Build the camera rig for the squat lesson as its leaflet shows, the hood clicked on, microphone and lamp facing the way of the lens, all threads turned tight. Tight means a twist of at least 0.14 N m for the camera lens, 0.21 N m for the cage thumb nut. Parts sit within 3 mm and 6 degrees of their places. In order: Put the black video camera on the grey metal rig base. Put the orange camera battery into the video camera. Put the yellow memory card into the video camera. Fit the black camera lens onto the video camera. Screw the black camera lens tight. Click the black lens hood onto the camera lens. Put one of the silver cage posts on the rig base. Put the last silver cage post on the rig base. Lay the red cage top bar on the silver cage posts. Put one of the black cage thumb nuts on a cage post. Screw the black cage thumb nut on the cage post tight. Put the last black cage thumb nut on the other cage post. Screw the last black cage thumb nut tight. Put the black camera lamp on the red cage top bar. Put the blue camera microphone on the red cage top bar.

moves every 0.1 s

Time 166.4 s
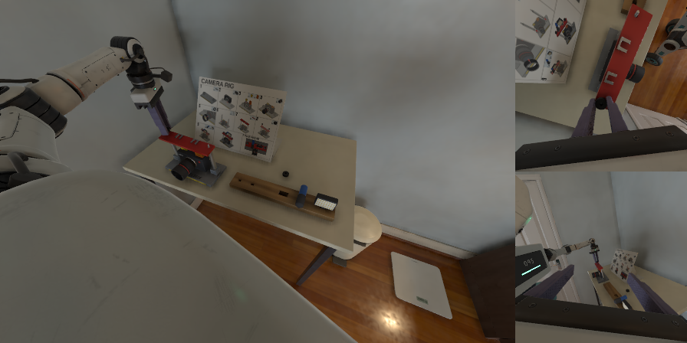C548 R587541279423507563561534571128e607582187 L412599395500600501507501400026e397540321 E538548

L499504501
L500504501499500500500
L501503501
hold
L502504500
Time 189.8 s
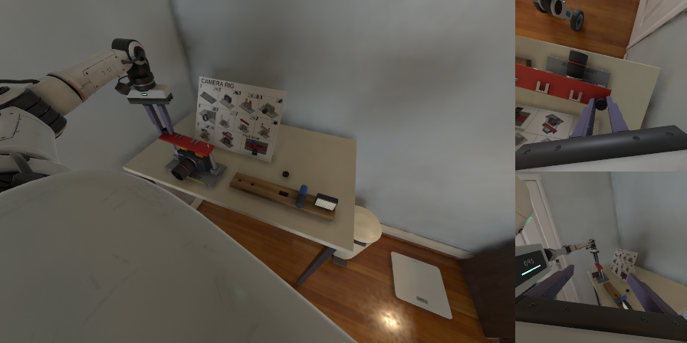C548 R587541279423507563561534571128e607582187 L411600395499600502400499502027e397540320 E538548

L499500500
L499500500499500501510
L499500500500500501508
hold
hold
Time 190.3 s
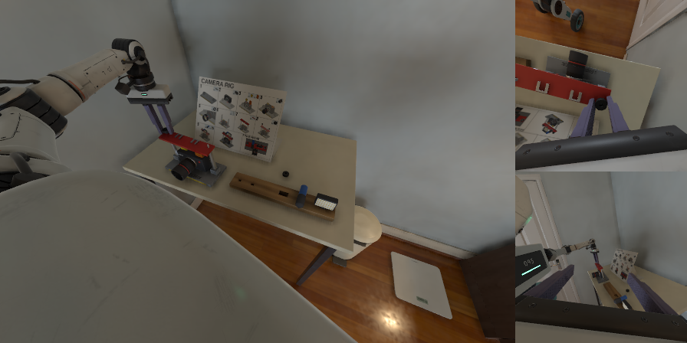C548 R587541279423507563561534571128e607582187 L411600395499600501400499502035e397540320 E538548

L500500500
L501500500
L501500500500497500500
L500500500500483500500
L500500500500467500500
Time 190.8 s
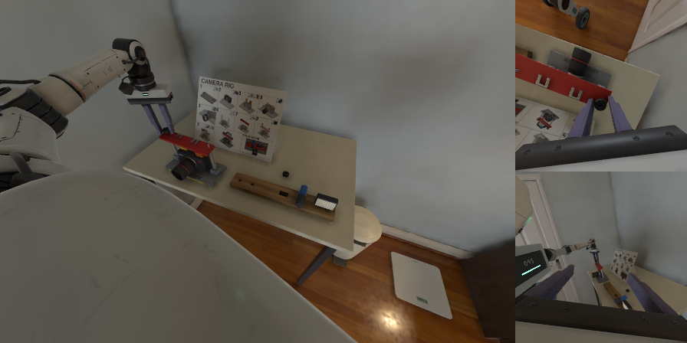C548 R587541279423507563561534571128e607582187 L411600394498600501401499484035e397540320 E538548

L500500500500453500500
L500500500500445500500
L500500500500443500500
L500500500500442500500
L500500500500442500500
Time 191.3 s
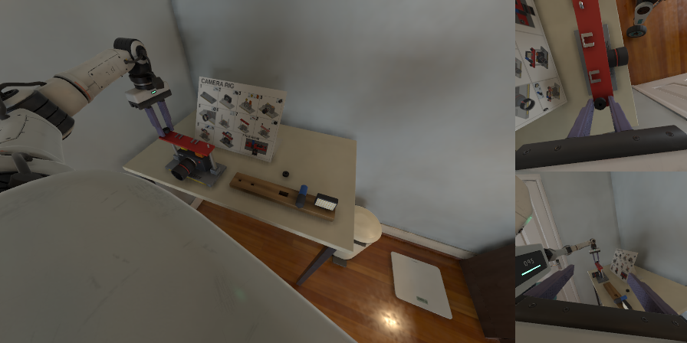C548 R587541279423507563561534571128e607582187 L411600394498600499464498407035e398542322 E538548

L500500500500442500500
L500500500500442500500
L500500500501442500500
L501500500501442500500
L500500500500442500500
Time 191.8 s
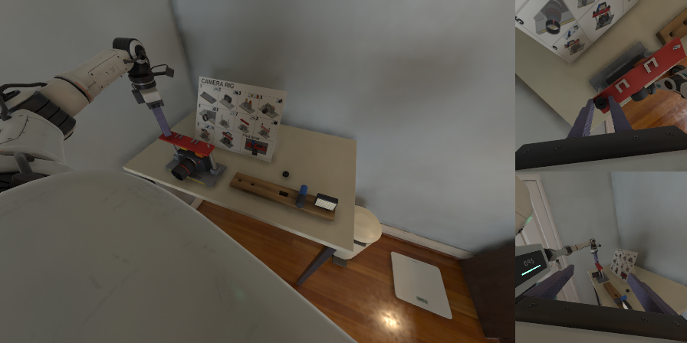C548 R587541279423507563561534571128e607582187 L411600394500600499567499425035e399542322 E538548

L500501500500442500500
L500500500500442500500
L500500500500442500500
L500500500500442500500
L500500500500442500500
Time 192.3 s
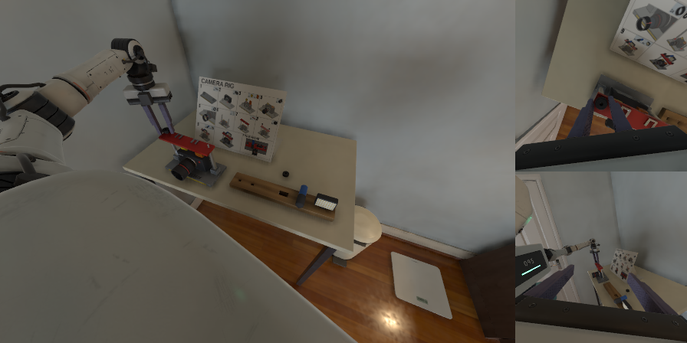C548 R587541279423507563561534571128e607582187 L411600394501600499597499526035e398542321 E538548

L500500500500442500500
L500500500500442500500
L500500500500442500500
L500500500500442500500
L500500500500443500500
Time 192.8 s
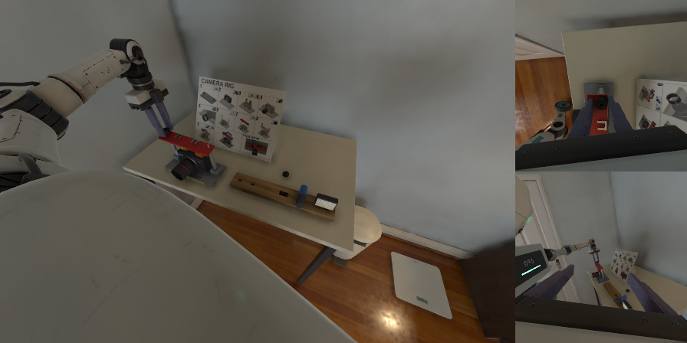C548 R587541279423507563561534571128e607582187 L411600394502600501521499598035e397541320 E538548

L500500500500449500500
L500500500500458500465
L500500500500476500500
hold
L500500500500499500500
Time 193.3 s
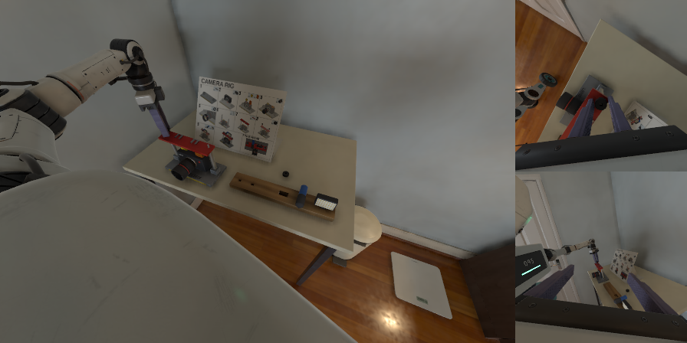C548 R587541279423507563561534571128e607582187 L411600394501600502471499596027e396541320 E538548

hold
hold
L500500500500503500500
L500500500500517500500
L500500500500534500500
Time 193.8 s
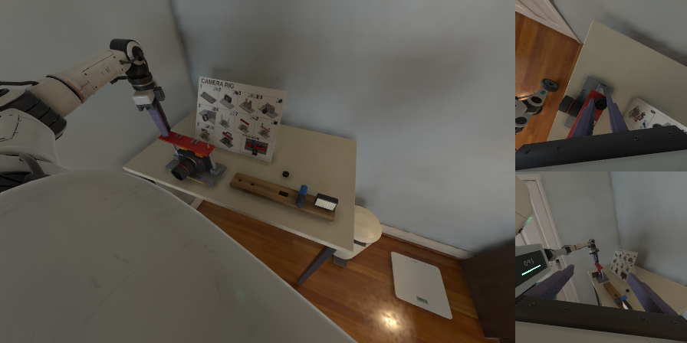C548 R587541279423507563561534571128e607582187 L411600394501600502489498599026e396541320 E538548

L500500500500547500500
L500500500500555500500
L501500500500558500500
L501500499499558500500
L500500499499558500500
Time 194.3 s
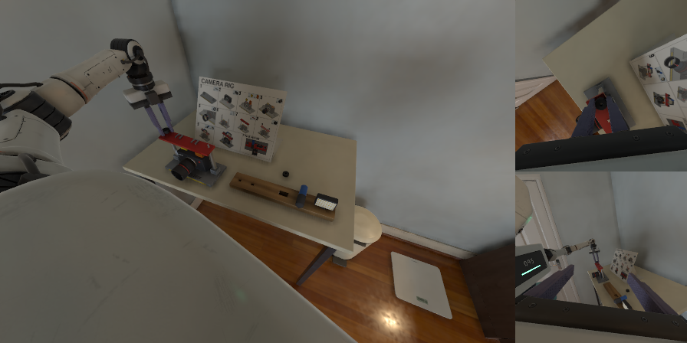C548 R587541279423507563561534571128e607582187 L411600394502600500580499560026e397542321 E538548

L499500499500558500500
L499500499500558500500
L500500500500559500500
L500500500500559500500
L500500500500558500500
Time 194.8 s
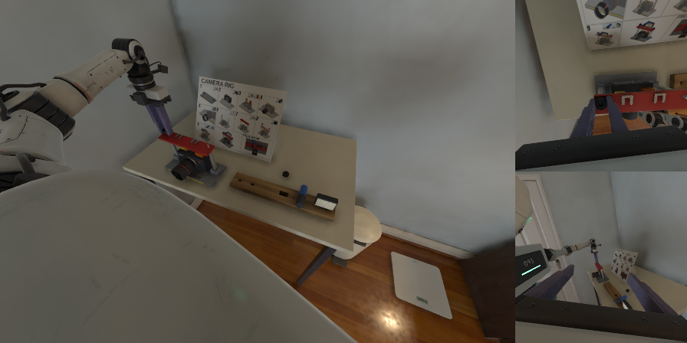C548 R587541279423507563561534571128e607582187 L411600394500600499589499455026e398542322 E538548

L500500500500558500500
L500500500499558500500
L500500499499559500500
L500500499499559500500
L500500499499558499500
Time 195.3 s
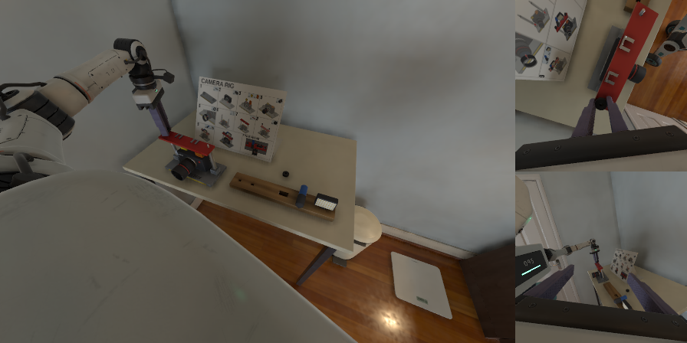C548 R587541279423507563561534571128e607582187 L411600395499600500500500400026e398542322 E538548

L500500499499558500500
L500500499499558500500
L500500499499558500500
L500500498499558500500
L500500498499557501500
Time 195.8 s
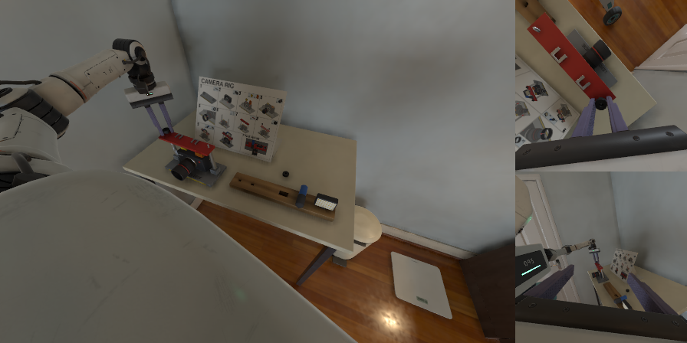C548 R587541279423507563561534571128e607582187 L411600395499600501411500455026e397541321 E538548

L499500499499551501500
L499500499499542501500
L499500499499525501500
hold
hold
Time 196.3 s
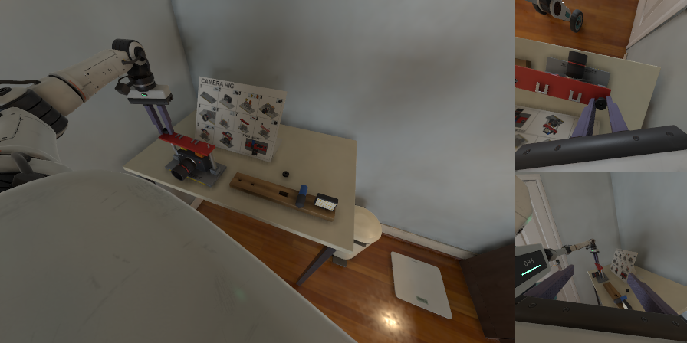C548 R587541279423507563561534571128e607582187 L411601395500600501400499504026e397540320 E538548

hold
L499500500500500501510
L499500500500500501509
hold
hold
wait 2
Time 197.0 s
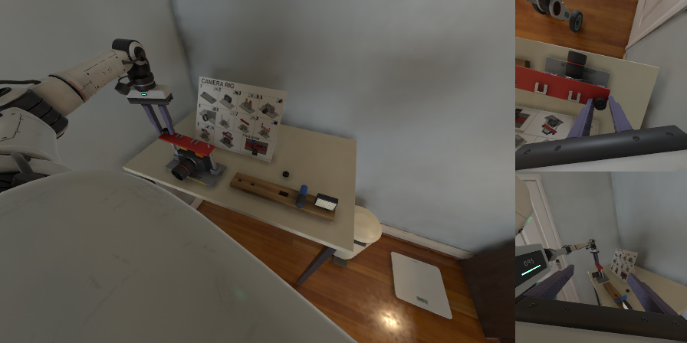C548 R587541279423507563561534571128e607582187 L411600395499600501400499504035e397540320 E538548

L501500500500491500500
L501500500500474500500
L500500500500459500500
L500500500500449500500
L500500500500444500500
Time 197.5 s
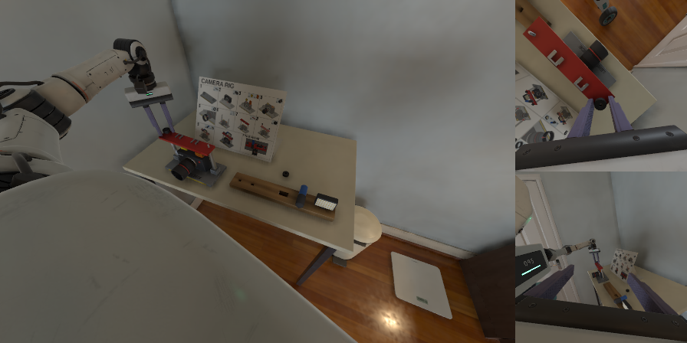C548 R587541279423507563561534571128e607582187 L411600395498600500419499441035e398541321 E538548

L500500500500442500500
L500500500500441500500
L500500500500441500500
L500500500500442500500
L500500499500442500500
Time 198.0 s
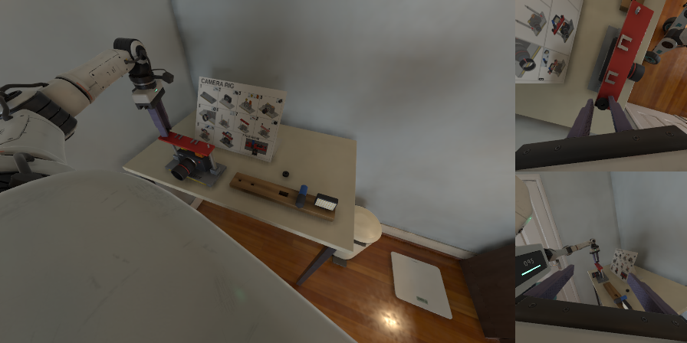C548 R587541279423507563561534571128e607582187 L411600395499600499517499401036e399542322 E538548

L500500498500442500500
L500500499500442500500
L501500499500442500500
L500501500500441500500
L500500500500441500500
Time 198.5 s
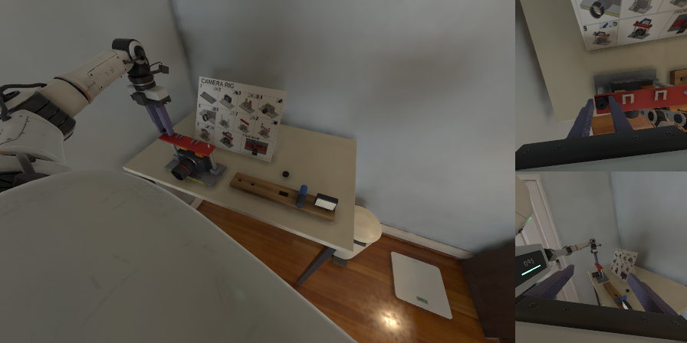C548 R587541279423507563561534571128e607582187 L411600394501600499596499471035e398542322 E538548

L500500500500442500500
L500500500500442500500
L500500501500442500500
L500500501500442500500
L500500500500441500500
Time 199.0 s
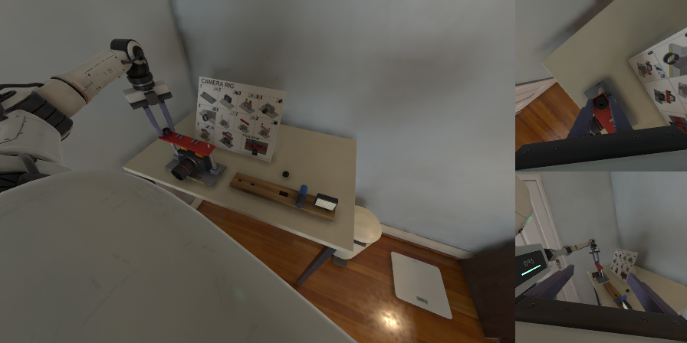C548 R587541279423507563561534571128e607582187 L411601394502600500569499572035e398542321 E538548

L500500500500441500500
L500499500500442500500
L500500500500446500500
L500500500500453500500
L500500500500467500465
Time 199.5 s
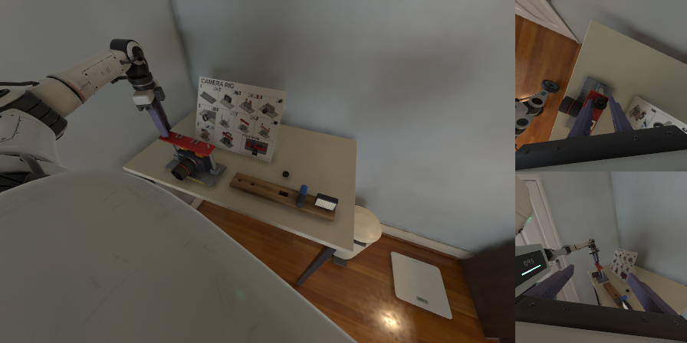C548 R587541279423507563561534571128e607582187 L411600395501600502478498598035e396541320 E538548

L500500500500485500500
hold
L500500500499500500500
hold
hold
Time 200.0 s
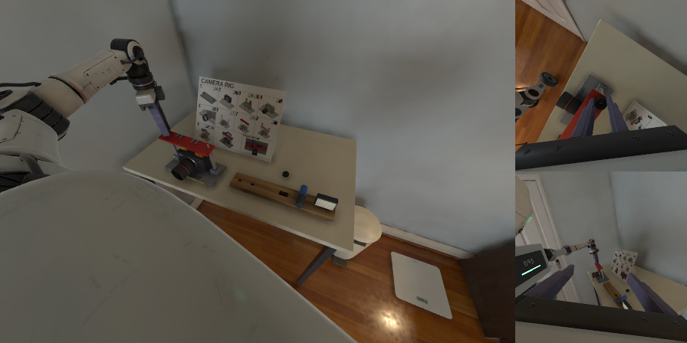C548 R587541279423507563561534571128e607582187 L411600395501600501471499596027e397541320 E538548

L500500499500509500500
L500500499500526500500
L500500499500541500500
L500500499500551500500
L500500499500556500500
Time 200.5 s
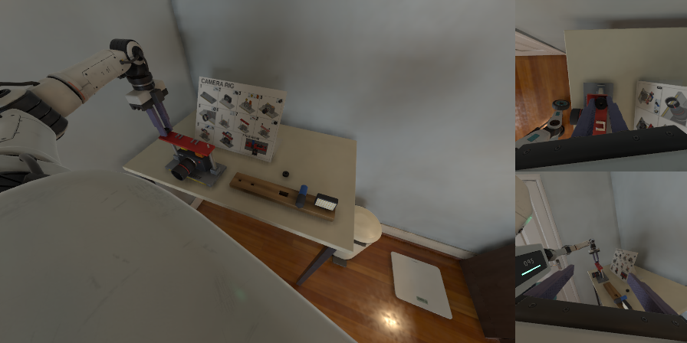C548 R587541279423507563561534571128e607582187 L411600395501600501536498593027e397541320 E538548

L500500499499558500500
L500500499499559500500
L500500499500559500500
L500500499500558500500
L500500500500558500500
